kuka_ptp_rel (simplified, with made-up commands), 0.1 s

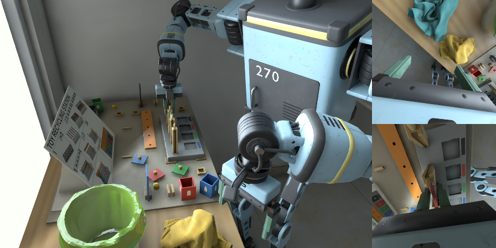R joints 78 97 -98 133 -113 63 -17, 238 -427 134, 0 0 -100, -86 52 0, 20. L joints 92 37 -74 86 80 -98 47, 535 227 269, 0 0 -100, 0 -100 0, 110. Torso joints 490. Base. Camera 908 465 771, -55 -64 -54, -76 65 1

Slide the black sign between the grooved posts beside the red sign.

R: PTP_REL {A1 0.66, A2 1.13, A3 1.39, A4 0.87, A5 1.64, A6 1.42, A7 -0.90}
